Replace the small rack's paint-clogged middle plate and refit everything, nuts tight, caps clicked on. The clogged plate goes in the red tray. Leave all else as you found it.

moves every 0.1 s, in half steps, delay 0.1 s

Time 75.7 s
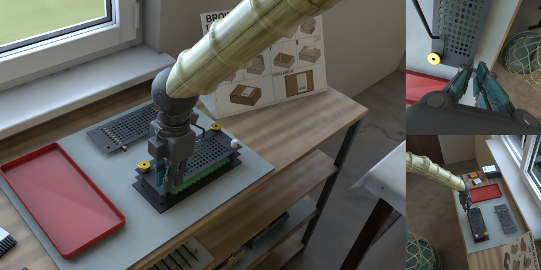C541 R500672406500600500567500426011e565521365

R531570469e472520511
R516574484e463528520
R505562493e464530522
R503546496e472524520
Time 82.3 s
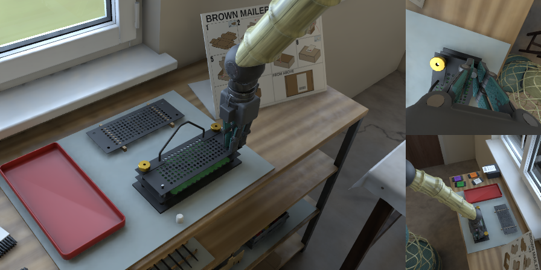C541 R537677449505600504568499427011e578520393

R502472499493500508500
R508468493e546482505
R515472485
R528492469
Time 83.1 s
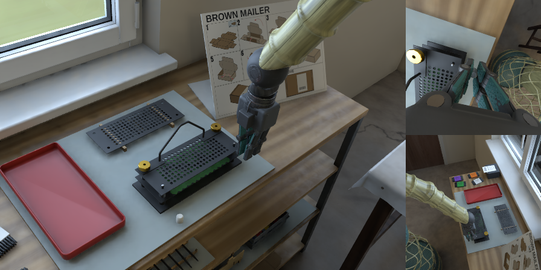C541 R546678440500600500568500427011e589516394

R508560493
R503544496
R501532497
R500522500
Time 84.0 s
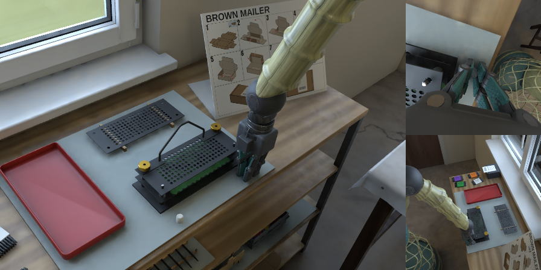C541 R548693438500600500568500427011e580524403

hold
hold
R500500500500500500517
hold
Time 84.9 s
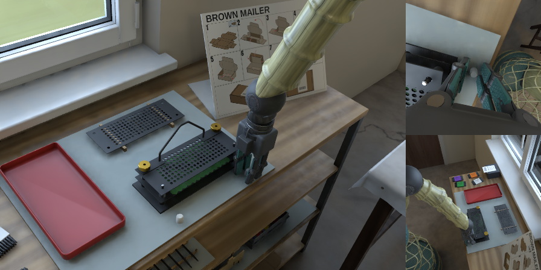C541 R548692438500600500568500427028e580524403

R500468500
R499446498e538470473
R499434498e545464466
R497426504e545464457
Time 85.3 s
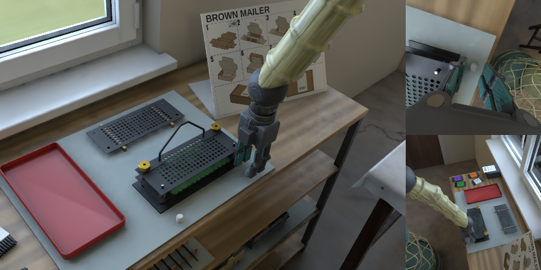C541 R548684438500600500568500427036e584520399

R493424508500502500500
R482422517500514500500
R471424530500528500500
R458436544499534498500
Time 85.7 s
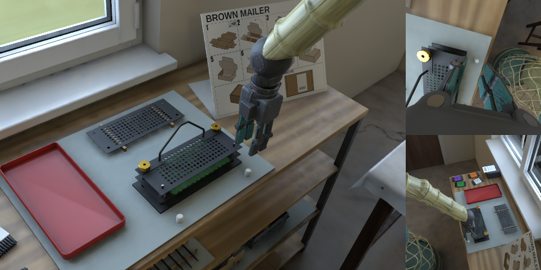C541 R545667441500600501562501422036e593513389

R447452554497534499500
R439478560500534500500e453520510
R439500563500532500500e442530523
R448524555500520500500e443536533
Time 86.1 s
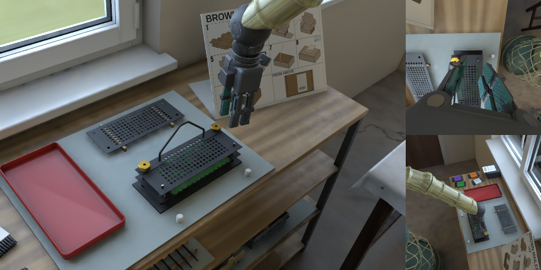C541 R533659453500600500540500408036e586514385

R461540542e456536540
R478542523
R490534510
R496518502
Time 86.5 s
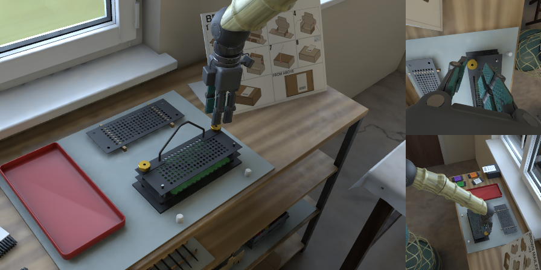C541 R526667461501600499535499406036e576521393

hold
hold
hold
R500516500
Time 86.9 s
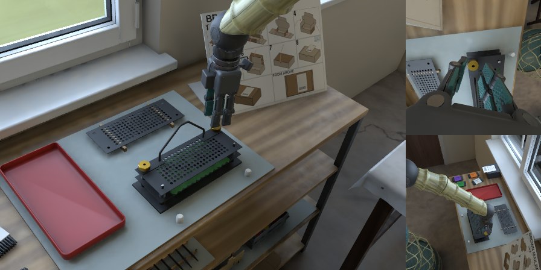C541 R526668461500600500535500406036e575523394

R503532501
R503536501
R501528502
R500518500
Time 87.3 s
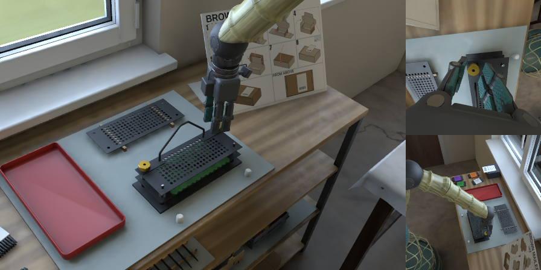C541 R526674462500600500535500406036e573525397

R499512498
hold
hold
hold
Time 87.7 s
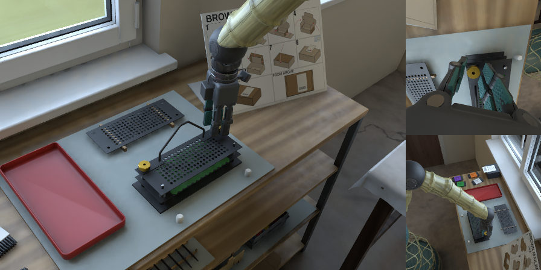C541 R526676462500600500535500406036e572526398

hold
R500500500501500502464
hold
hold
hold
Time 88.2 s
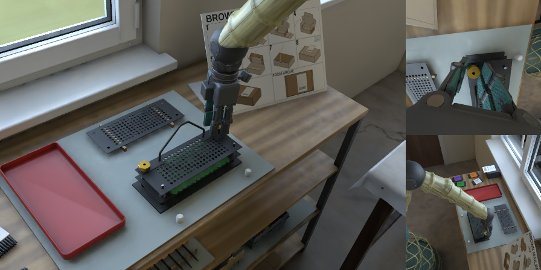C541 R526677462500600500535500406025e572526398

R500500500500492500500
R502500499500454500500
R502500499502414499500e553496551
R503500501500394500500
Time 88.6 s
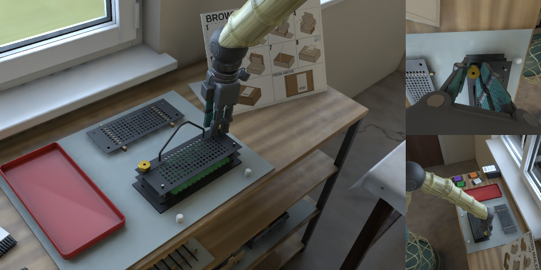C541 R526677462500600500548500412025e574526400

R503500501498390501500
R503500501500390500500
R503500501500390500500
R503500501500392500500e569518569
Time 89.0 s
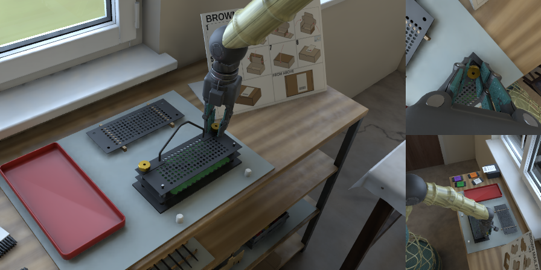C541 R526676462500600501597500475025e588526414

R503500501500392500500
R503500501499390498500
R503500501499390498500e567534568
R503500501500392500500
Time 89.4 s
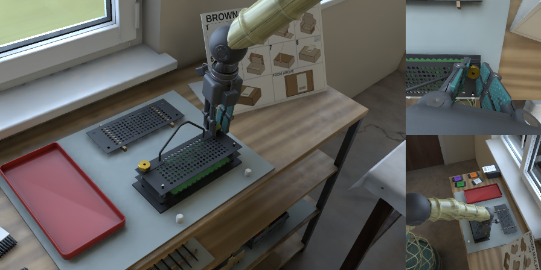C541 R526676461500600500583500555025e602531428

R504500500500392500500
R504500500500390500500e561546562
R503500501500390500500
R503500501500392500500
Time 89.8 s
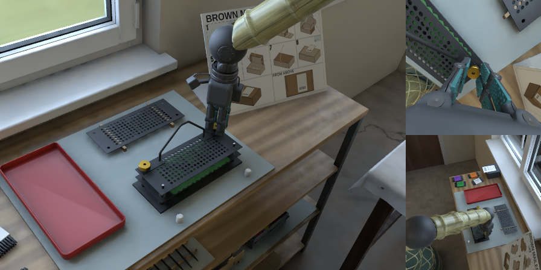C541 R526676461500600500516500599025e616539442

R503500501500392500500e549554553
R503500501499390498500
R503500501499390498500
R503500501499392498500e535552540
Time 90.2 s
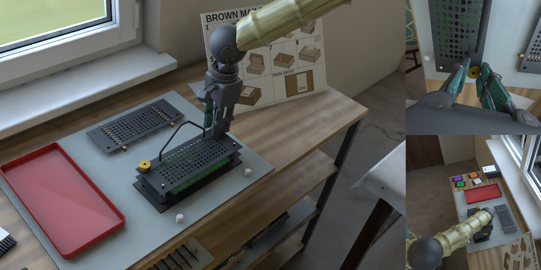C541 R526676461500600501437500578025e626550453

R503500501499392498500
R503500501499390498500
R502500499499390498500e524546528
R502500499499394498500
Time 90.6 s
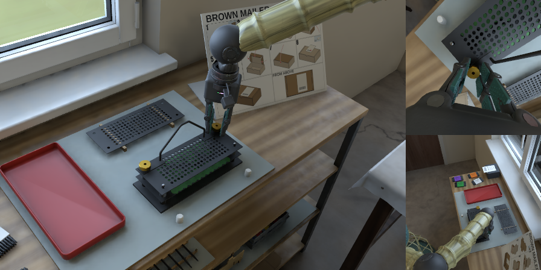C541 R526676462500600500400500506025e632561460

R502500499499396498500
R502500499500396500500
R502500499500398500500e515536519
R503500501499430498500
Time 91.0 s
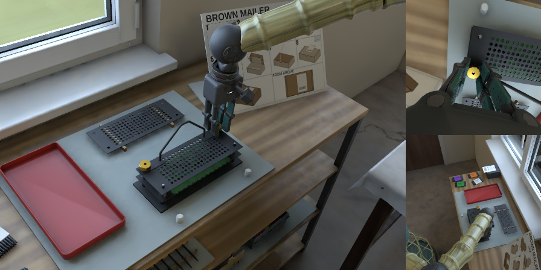C541 R526676462500600500426500433025e637569465

R502500499499472498500
R502500499
hold
R500500500500500500500
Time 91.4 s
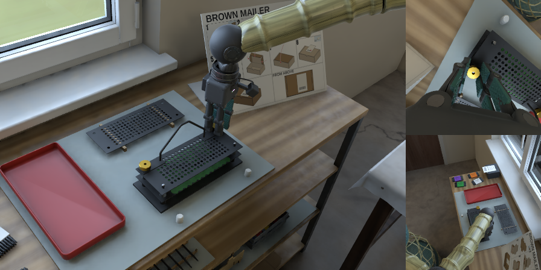C541 R526676462500600500451500413025e638572466

hold
hold
hold
R500500500500510500511e494488494
R502500499500546500500e480454477
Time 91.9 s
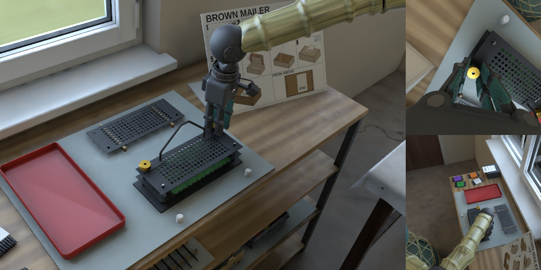C541 R526676462500600500451500413025e638572466

R502500499499586498500
R500498496499604498500
R499500498500610500500
R500500500502610499500e475454470
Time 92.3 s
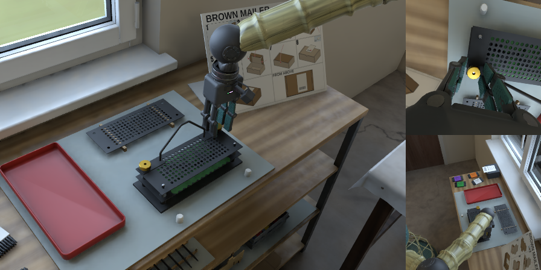C541 R526676462500600500413500450036e633563461

R499498498502610499500
R499498498500610500500
R499498498500610500500e466452462
R499498498502610499500
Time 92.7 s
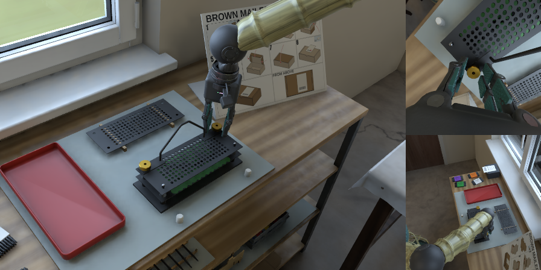C541 R526676462500600500405500531036e627552454

R499498498502610499500e456450453
R499498498500610500500
R499498498500608500500
R500498500500608500500
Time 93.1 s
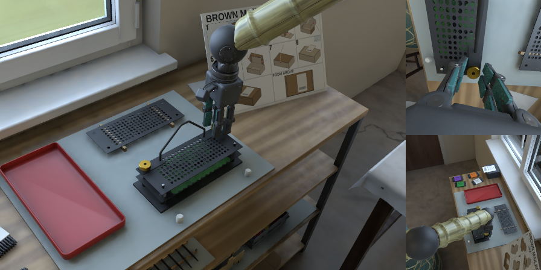C541 R526676462500600500460500591036e618541444

R499500498500610500500
R499498498500610500500e441464438
R499498498499608498500
R500498500499608498500
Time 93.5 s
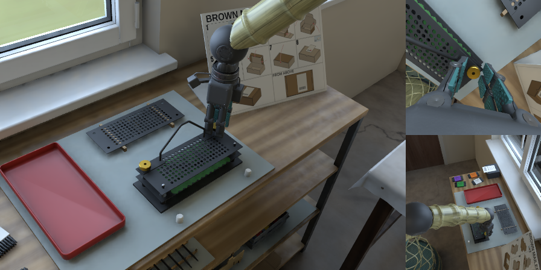C541 R526676462500600500541500591036e605532431

R500500500500610500500
R499500498500610500500e437480439
R499498498500608500500
R500500500500608500500
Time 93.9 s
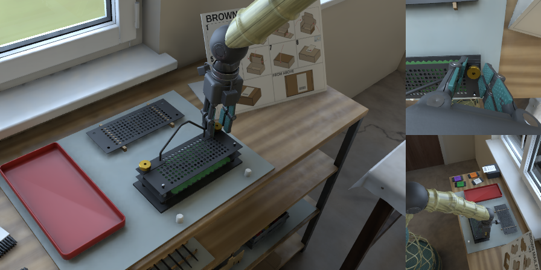C541 R526676462500600500595500531036e591527417

R499500498499610498500e437496439
R499498498499610498500
R500500500500604500500
R499500498500566500500
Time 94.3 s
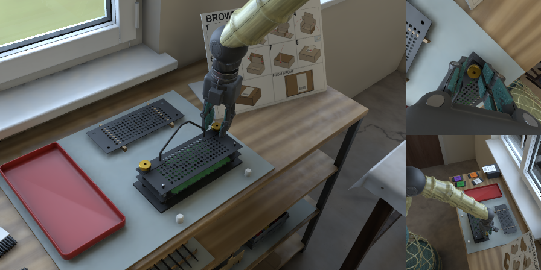C541 R526676462500600500587500450036e577525403

R499500498500524500500
hold
hold
R499498498500452500478
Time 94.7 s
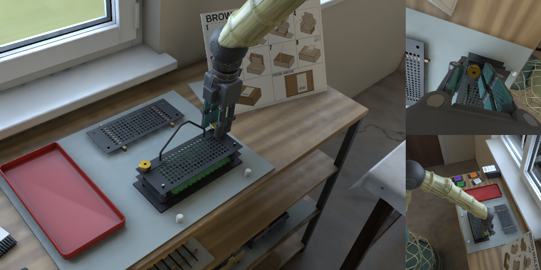C541 R526676462500600500568500426036e572526398

R499498498502406499500
R504500503500390500500e567498564
R501500502500390500500
R501500502500390500500
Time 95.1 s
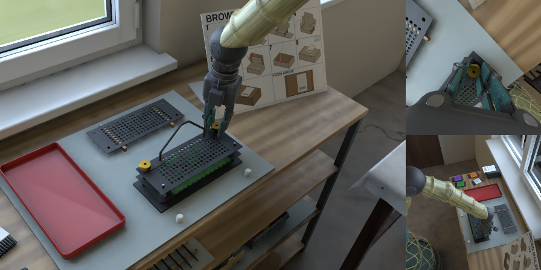C541 R526676461500600500596500473026e581525406

R498500501501390502500e569512569
R498500501501388502500
R498500501499388503500
R497500499498390501500
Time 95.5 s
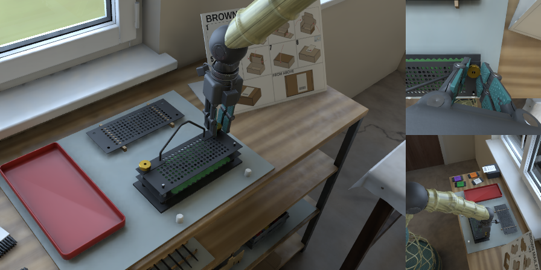C541 R527676461501600501585499553025e594527420

R497500499498390501500e570536574
R497500499498388501500
R496500497498388501500
R496500497498390501500e564550568
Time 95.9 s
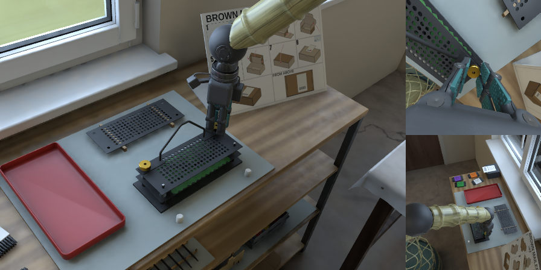C541 R526676462501600501517499599025e608534434

R498500496496390502500
R498500496496388502500
R497500495498388501500
R497500495498390501500e546558550
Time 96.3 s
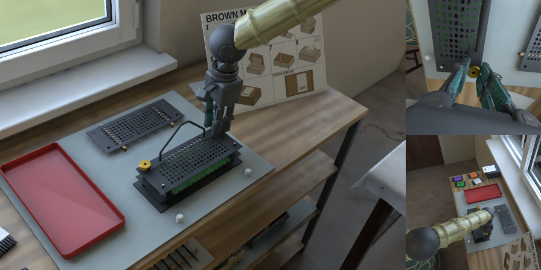C541 R526676462501600501438500579025e621544447

R497500495498390501500
R499500494496390500500
R499500494497390499500
R499502494497388499500e529554537
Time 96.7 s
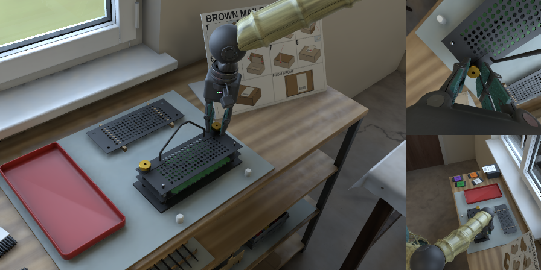C541 R526676462500600501400500507025e629555456

R499502494497388499500
R499502494497392499500
R500502496497398499500
R500502496497434499500e514530517
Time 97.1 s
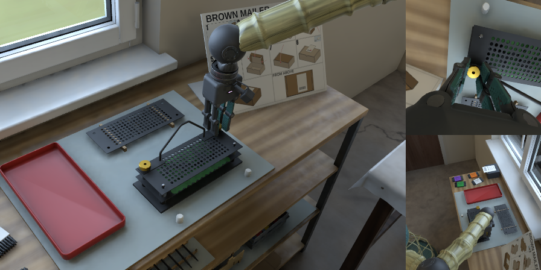C541 R526676462500600501427501431024e634564462

hold
R500502496498496501500
hold
R499498498500500500500
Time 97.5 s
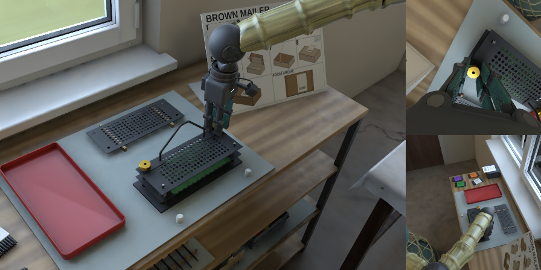C541 R526676462500600501450501413024e636568464

hold
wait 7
R501500497498544501511
R500500496498588501500
R500500496500606500500e482466480
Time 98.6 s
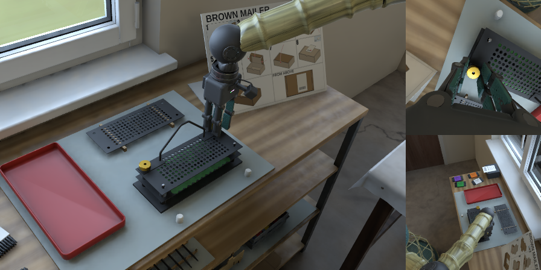C541 R526676462500600500432500427036e635567464

R501500497499608498500
R500500500500610500500
R500498500502610499500e472454470
R499498498502610499500
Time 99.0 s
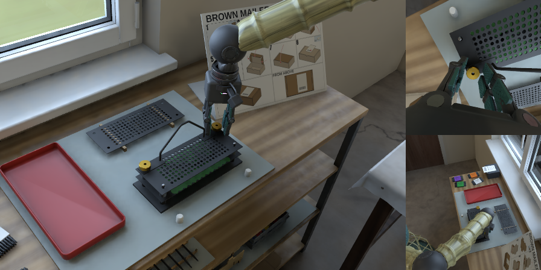C541 R526676461500600500400500500036e631558458

R500498500500610500500
R500500500500610500500e464452458
R499498498500610500500
R499498498500610500500
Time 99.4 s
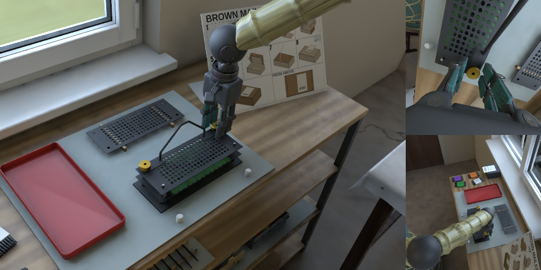C541 R526676461500600500433500574036e623548450

R500498500502608499500e451452447
R500498500499608498500
R500500500500610500500
R500500500500610500500
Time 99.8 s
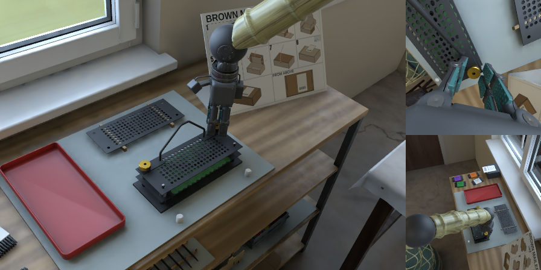C541 R526676462500600500510500599036e613537439

R498498496500610500500e439464438
R499498498500608500500
R500500500500608500500
R500500500499610498500e436480437
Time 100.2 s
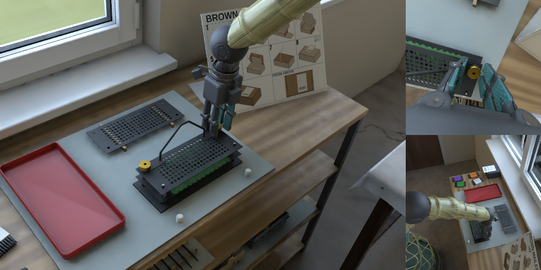C541 R526676462500600500580500559036e599529425

R499498498499610498500
R499498498500608500500
R499498498500608500500
R500500500500608500500e438500440
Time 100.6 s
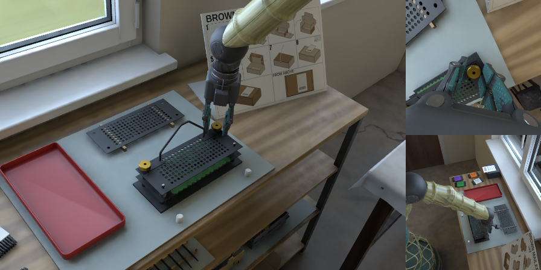C541 R526676462500600500598500480036e585525411

R500500500499604498500
R500500500499568498500
R497498499500524500500
hold
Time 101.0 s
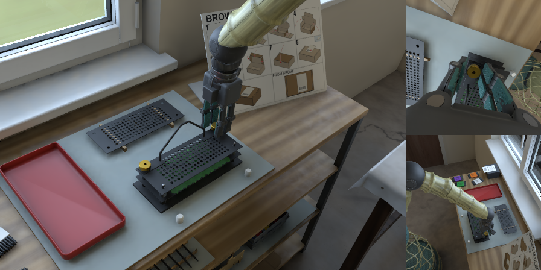C541 R526676462500600500568500427036e573526399

R502500499
R499500498500494500478
R499500498500458500500
R502500499502416499500e553496551
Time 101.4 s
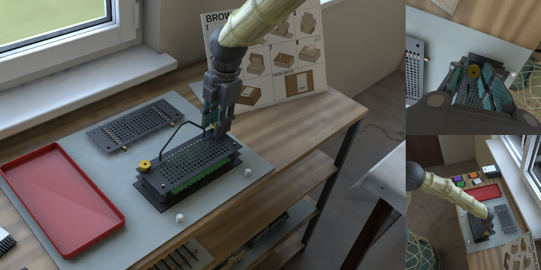C541 R526676461500600500572500431027e573526399

R503500501501394502500
R501500502501390502500
R499500503500390500500
R499500503500388500500
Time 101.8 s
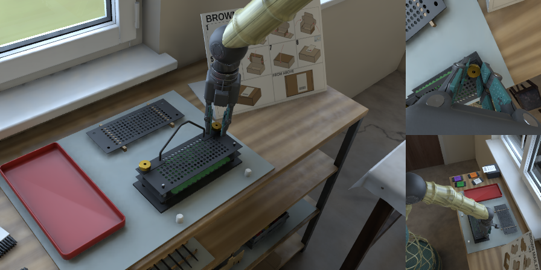C541 R526676461501600500600499502026e585525411

R499500503498390501500
R499500503498390501500
R498500501499390503500e570530571
R496500502499390503500
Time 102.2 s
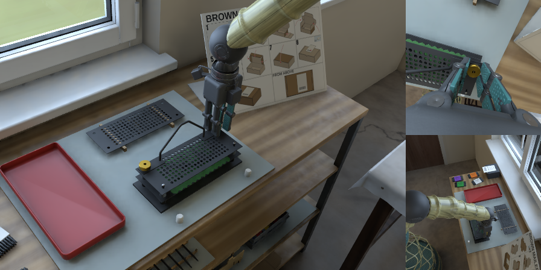C541 R527676461501600500566499575026e599529424

R496500500499388503500e569542572
R496500500498388501500
R496500497498390501500
R496500497496390502500e562556564
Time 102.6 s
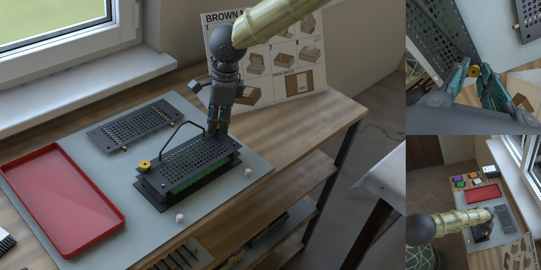C541 R527676462501600501488499599026e612537438

R495500496496390502500
R497500495496390502500
R497500495496390502500e547560554
R499500494497390499500
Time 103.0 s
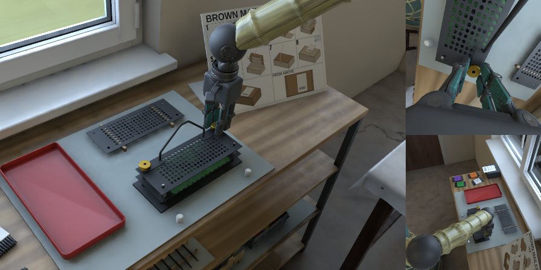C541 R526676462500600501418500558026e623547450

R499500494497390499500
R501500493497390499500e533556539
R501500493497390499500
R501500493497392499500
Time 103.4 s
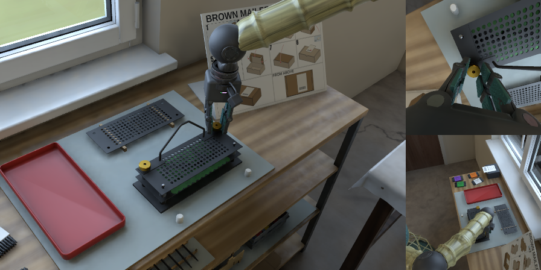C541 R526676462500600502402500479026e631558458

R502500495496394497500e519544526
R502500495496396497500
R503500496497426499500
hold
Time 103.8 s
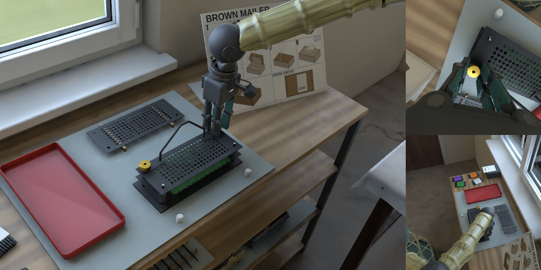C541 R525676462500600501445500417026e635567464

R503500496499494498500
hold
R504500498499502498510
R504500498499532498509
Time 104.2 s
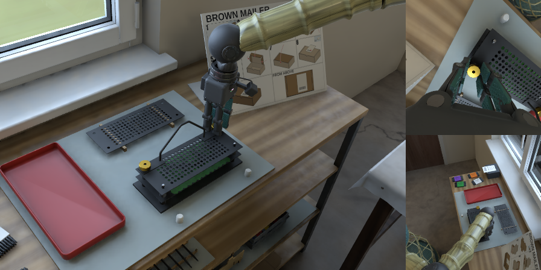C541 R525676462500600501450501413026e636568464

R504500498498574501500e493482490
R501500497500598500500
R499500498500604500500e481466478
R498498496500606500500
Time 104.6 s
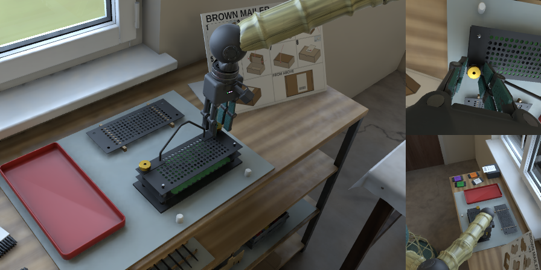C541 R526676462500600500412500453035e634564462

R499498498500608500500e476458472
R502498499500610500500
R500498500500610500500e470454466
R499498498501610497500
